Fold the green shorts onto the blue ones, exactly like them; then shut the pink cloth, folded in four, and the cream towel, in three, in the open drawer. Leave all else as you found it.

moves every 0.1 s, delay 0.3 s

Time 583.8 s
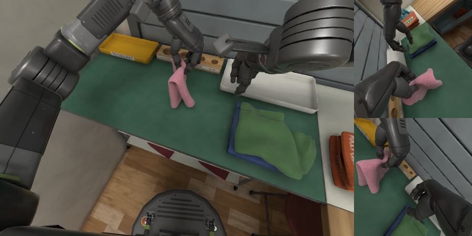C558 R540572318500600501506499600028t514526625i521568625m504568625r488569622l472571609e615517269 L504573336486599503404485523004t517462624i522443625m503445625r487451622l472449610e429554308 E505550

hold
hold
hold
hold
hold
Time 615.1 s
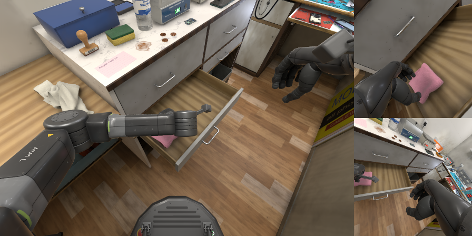C556 R564563309500600500491500600028t514526625i521568625m504568625r488569622l472571609e634530246 L495634327498600503554503416045t515483624i521424625m504424625r487423621l472421609e431584294 E500548

L491450497499515499500e479472506
L490450497499515499500e477465506
L489452496498515499500e476460505
L488453496498514500500e476462503
L484454494499514500500e474468498
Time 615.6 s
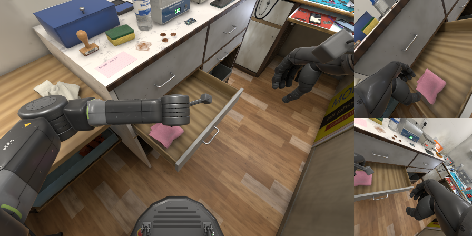C556 R564563309500600500491500600028t514526625i521568625m504568625r488569622l472571609e634530246 L492614327500600502535502406045t515483624i521424625m504424625r487423621l472421609e422571298 E500548

L481454493500515500500
L477456491500515500500
L473457490500515500500
L469459489500514500500
L466461488500514500500
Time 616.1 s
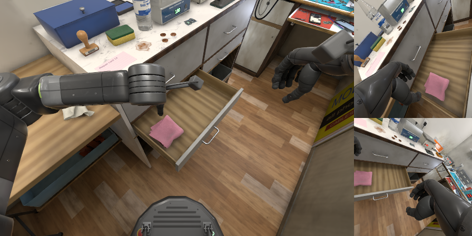C556 R564563309500600500491500600028t514526625i521568625m504568625r488569622l472571609e634531246 L485592324500600501511501401045t515483624i521424625m505424625r487423621l472421609e409556296 E500548

L464464489499514500500
L462466490499513500500
L458470492500511500500e459486462
L455473494500510500500
L456477496500509500500
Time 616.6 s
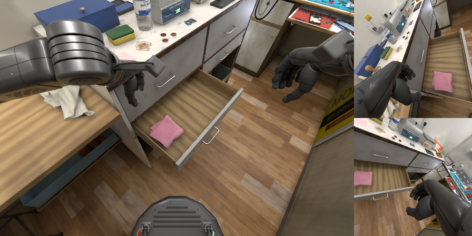C556 R564563310500600500491500600028t514526625i521568625m504568625r488569622l472571609e634531246 L467573319500600500486500401045t515483624i521424625m505424625r487423621l472421609e390548285 E500548

L462482497500507500500
L472489498500505500500
L481493499
hold
L497498500
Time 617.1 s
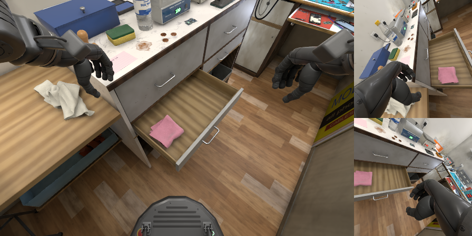C556 R564563309500600500491500600028t514526625i521568625m504568625r488569622l472571609e634531246 L451565318500600501475501403045t515483624i521424625m504424625r487423621l472421609e376545267 E500548

hold
L500499499
hold
B501502503
B502506512
B505513525
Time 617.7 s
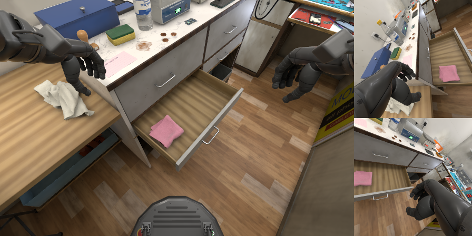C556 R564563309500600500491500600028t514526625i521568625m504568625r488569622l472571609e634531246 L448564318500600500474500403045t515483624i521424625m504424625r487423621l472421609e374545265 E500548

B508520539
B510527551
B512533561
B513538569
B514540575
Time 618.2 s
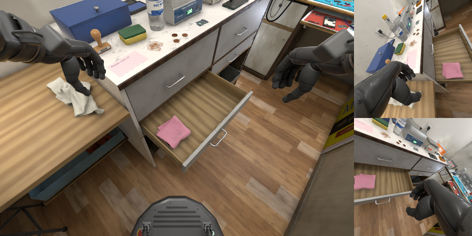C556 R564563310500600501491499600028t514526625i521568625m504568625r488569622l472571609e633530246 L448564318500600500474500403045t515483624i521424625m504424625r487423621l472421609e373545265 E500548

B514542579
B514542579
B514542578
B513540575
B512537569
